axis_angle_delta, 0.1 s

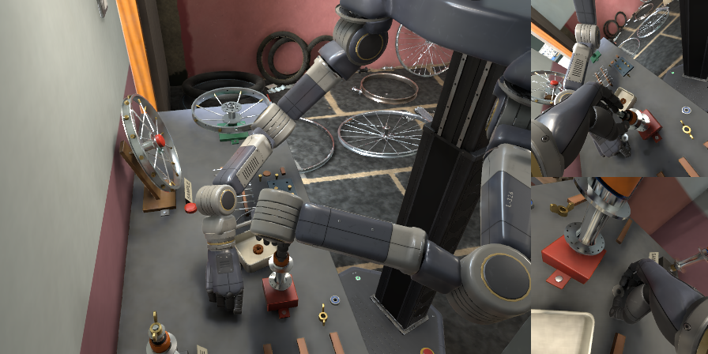R 544 2 815, 0 0 -100, 35 94 0, 12, tips 17 27 106, 18 63 107, 6 44 72, -10 40 64, -21 39 58. L 453 44 986, 0 0 -100, 49 87 -1, 25, tips 16 -26 124, 18 -68 126, 4 -65 124, -12 -64 121, -28 -65 109. Base. Camera 749 489 1617, -39 -66 -64, -86 51 0

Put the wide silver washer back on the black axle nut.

right position: -0.1 -0.1 -0.2; rotation: -0.90 0.43 0.11 0.3; gripper: 0.8; thumb: 0.0 0.2 0.0; index: 0.0 -0.4 0.0; middle: 0.0 0.0 -0.3; ring: 0.0 0.0 -0.3; little: 0.1 0.1 -0.3
left position: 0.0 0.1 0.1; gripper: 2.4; thumb: -0.1 -0.1 0.0; index: 0.2 0.2 0.0; middle: 0.0 -0.1 0.1; ring: 0.0 -0.3 0.0; little: 0.0 -0.3 0.0
base: 0.0 0.0 0.0
